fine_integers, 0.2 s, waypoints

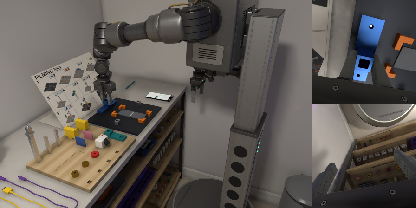R 226 -222 26, 0 0 -100, 0 100 0, 110. L 606 149 62, 0 0 -100, -99 -11 0, 28. Base. Camera -258 1043 703, 46 -75 -48, -86 -51 -2
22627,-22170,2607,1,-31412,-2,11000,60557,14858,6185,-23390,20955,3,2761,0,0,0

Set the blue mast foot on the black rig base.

22607,-22168,2613,0,-31415,-3,11000,60527,14876,5767,-23384,20949,-5,0,6,1,2
